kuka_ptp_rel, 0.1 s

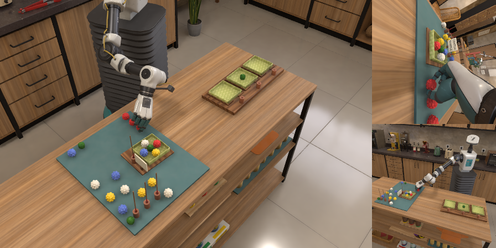R joints 24 53 71 8 -84 38, 391 -720 28, -37 -21 -91, 49 -87 0, 17, tips 15 24 125, 15 68 126, 7 44 75, -10 40 66, -21 39 60. Torso joints 256. Base. Camera 944 -1640 1095, -25 66 -71, 94 35 0

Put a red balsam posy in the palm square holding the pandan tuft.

GRIP(1.0)
SET_thumb({thumb_x 0.0, thumb_y 1.1, thumb_z 0.0})
SET_index({index_x 0.5, index_y -1.1, index_z 0.0})
SET_middle({middle_x 0.0, middle_y 0.0, middle_z -1.0})
SET_ring({ring_x 0.0, ring_y 0.0, ring_z -1.0})
SET_little({little_x 0.5, little_y 0.0, little_z -1.0})
